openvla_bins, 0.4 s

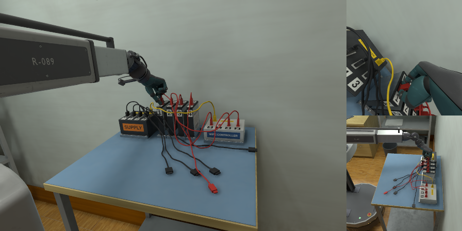R -57 -63 924, 43 88 22, 33 -38 86, 0, tips 13 38 120, 15 67 123, 7 33 78, -8 29 71, -18 30 63. Base. Camera 386, -9 -95 -31

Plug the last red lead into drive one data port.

128 109 124 126 122 143 46 128 124 128 128 129 128 127 131 135 128 130 134 128 129 129 128 128 128
